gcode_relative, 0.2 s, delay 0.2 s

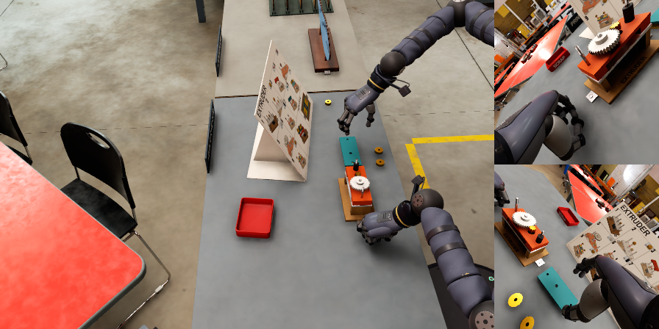R 503 -198 957, 0 0 -100, 83 56 0, 64, tips 15 7 124, 24 86 126, 6 86 125, -10 40 66, -21 39 60. L 415 155 851, 0 0 -100, -100 2 0, 3, tips 18 -34 106, 19 -59 108, 6 -45 63, -10 -42 57, -22 -42 51. Base. Camera 488 973 1923, 23 -68 -70, -96 -25 -7

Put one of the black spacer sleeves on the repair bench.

T1 G91 G1 X0.0 Y0.0 Z0.0 A0.0 B0.0 C0.0 S60.6
T1 M100 (thumb) 0.0 4.4 0.0
T1 M100 (index) 0.0 -4.1 0.0
T1 M100 (middle) 0.0 -4.1 0.0
T2 G91 G1 X0.0 Y0.0 Z0.0 A0.0 B0.0 C0.0 S0.0
T2 M100 (thumb) -0.1 2.1 1.4
T2 M100 (index) -0.6 -1.8 1.3
